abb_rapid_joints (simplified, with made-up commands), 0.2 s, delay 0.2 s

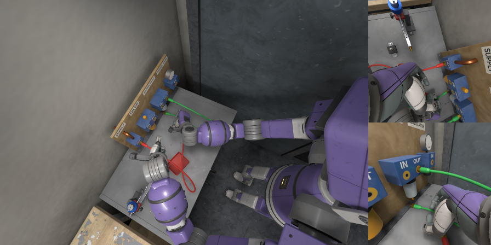R joints 42 -1 -37 72 -27 -88 123, 585 -89 49, 56 11 -82, 20 -98 1, 7, tips 18 31 105, 18 62 106, 6 43 74, -10 40 66. L joints 62 31 -41 95 61 -87 150, 549 73 225, 40 -81 -42, -6 -48 87, 12, tips 18 -28 106, 17 -66 108, 7 -44 74, -10 -40 66. Torso joints 541. Base. Camera 301 160 971, 23 -26 -94, -88 -46 -9
T_ROB_R: MoveAbsJ [42.5,-0.6,-37.4,71.6,-27.2,-87.7,122.6], v10, fine, tool0;
T_ROB_R: g_MoveTo 6.7;
T_ROB_R: Set_thumb [17.5,30.7,105.4];
T_ROB_R: Set_index [18.3,61.5,106.3];
T_ROB_R: Set_middle [6.2,43.3,73.7];
T_ROB_R: Set_ring [-9.9,40.2,65.8];
T_ROB_L: MoveAbsJ [62.4,31.3,-41.4,95.1,60.8,-87.3,149.6], v10, fine, tool0;
T_ROB_L: g_MoveTo 12.0;
T_ROB_L: Set_thumb [17.6,-27.9,106.2];
T_ROB_L: Set_index [17.4,-66.0,107.5];
T_ROB_L: Set_middle [6.6,-43.9,74.4];
T_ROB_L: Set_ring [-9.9,-39.8,66.2];
Set_torso [540.6];
Set_base [0.0,0.0,0.0];

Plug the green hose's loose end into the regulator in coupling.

T_ROB_R: MoveAbsJ [43.7,-0.6,-36.5,67.5,-26.6,-84.1,123.1], v100, fine, tool0;
T_ROB_R: g_MoveTo 11.0;
T_ROB_R: Set_thumb [17.3,27.8,106.6];
T_ROB_R: Set_index [17.9,65.3,107.7];
T_ROB_R: Set_middle [6.2,43.6,74.8];
T_ROB_R: Set_ring [-9.7,40.2,66.7];
T_ROB_L: MoveAbsJ [62.4,31.3,-41.4,95.0,60.8,-87.3,149.5], v10, fine, tool0;
T_ROB_L: g_MoveTo 11.9;
T_ROB_L: Set_thumb [17.7,-27.3,106.6];
T_ROB_L: Set_index [17.6,-66.3,107.4];
T_ROB_L: Set_middle [6.6,-44.0,74.5];
T_ROB_L: Set_ring [-9.9,-39.8,66.3];
Set_base [0.0,-0.1,0.0];
